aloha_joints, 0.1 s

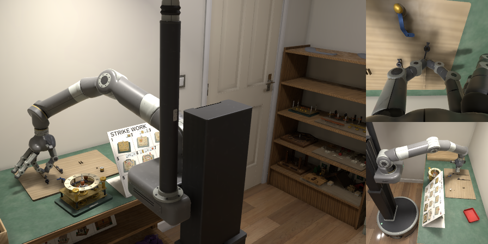R joints -5 69 32 58 -51 70 -73, 738 261 69, 1 5 -100, 2 100 5, 0, tips 0 -12 176, 30 123 159, 0 8 178, -30 121 160. Torso joints 850. Base. Camera -746 699 842, 71 -61 -35, -65 -76 3
[-0.089, 1.198, 0.558, 1.016, -0.894, 1.214, -1.280, 0.00, 0.000, -0.012, 0.176, 0.030, 0.123, 0.159, 0.000, 0.008, 0.178, -0.030, 0.121, 0.160, 0.850, 0.000, 0.000, 0.000]

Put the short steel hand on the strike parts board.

[-0.086, 1.157, 0.552, 1.107, -0.892, 1.179, -1.225, 0.00, 0.000, -0.009, 0.174, 0.030, 0.117, 0.163, 0.000, 0.003, 0.176, -0.030, 0.117, 0.163, 0.850, 0.000, 0.000, 0.000]
